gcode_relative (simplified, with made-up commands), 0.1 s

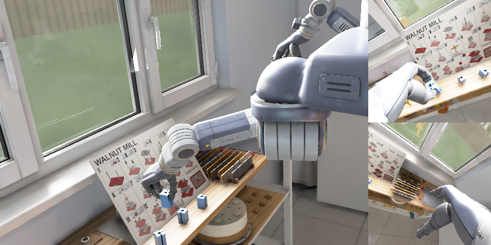R 459 -374 422, 0 0 -100, 100 0 0, 96, tips 15 -12 123, 21 106 124, 4 106 125, -13 107 122, -28 104 102. L 505 180 181, 7 -20 -98, -95 -30 0, 21, tips 15 -29 124, 23 -66 125, 6 -65 125, -10 -43 56, -22 -42 51. Base. Camera -234 711 706, 72 -61 -33, -67 -73 -10

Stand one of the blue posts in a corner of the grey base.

T2 G91 G1 X-3.8 Y-8.5 Z1.9 A-0.1 B0.1 C-0.7 S6.6
